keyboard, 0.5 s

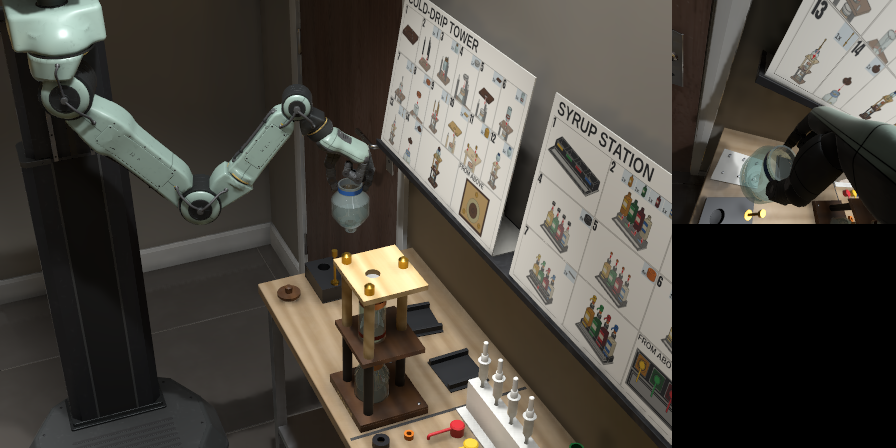R 22 1224 2103, 0 100 0, 100 0 -4, 35, tips 19 19 149, 19 92 150, 8 54 76, -13 52 67. Base. Camera 1520, -1 54 84, 100 1 0

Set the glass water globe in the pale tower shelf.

> d32 r76 s80 q1 x15
